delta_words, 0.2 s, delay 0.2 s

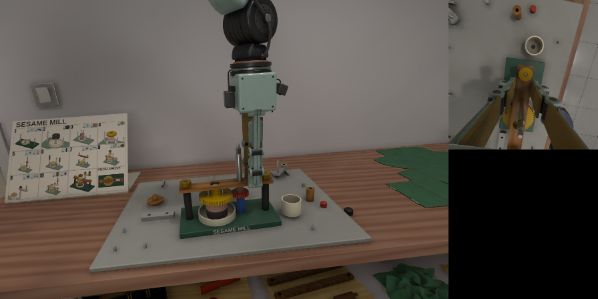R 57 243 557, 0 100 0, 13 0 -99, 34. Base. Camera 372, -2 30 95, 100 6 0

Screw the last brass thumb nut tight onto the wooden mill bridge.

R left 1 near 11 ccw 8 close 5 B500500500
